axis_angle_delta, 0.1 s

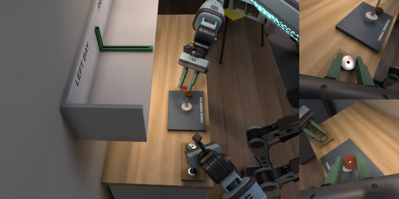R 502 -61 126, 38 68 -63, 87 -50 -1, 29. L 485 150 39, 27 -73 -62, -94 -34 -1, 29. Base. Camera 582 700 1020, 5 -62 -78, -100 -1 -6

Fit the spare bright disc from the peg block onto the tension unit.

right position: 1.6 -5.0 -0.2; rotation: 0.00 0.00 -1.00 5.0; gripper: 2.3
left position: 0.0 0.0 0.0; rotation: 0.69 0.17 0.70 0.1; gripper: 2.3
base: 0.0 0.0 0.0
